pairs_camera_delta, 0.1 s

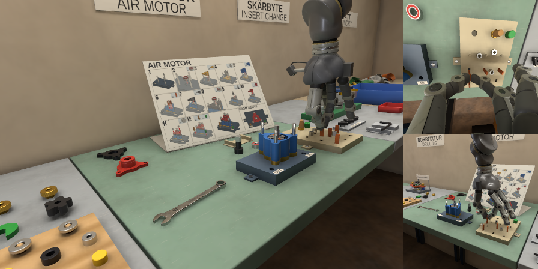R 332 -37 664, 15 93 34, 78 -32 54, 0, tips 0 -13 175, 30 99 175, 0 8 178, -30 96 176. Base. Camera 250, -7 -96 -28

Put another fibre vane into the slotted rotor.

position x=-24 y=-14 z=-19 rotation rx=-0.3 ry=-3.8 rz=-1.1 thumb thumb_x=+0 thumb_y=+11 thumb_z=-5 index index_x=+0 index_y=-2 index_z=+1 middle middle_x=+0 middle_y=-19 middle_z=-10 ring ring_x=+0 ring_y=-1 ring_z=+0 | base forward=+0 left=+0 turn_left=+0.0
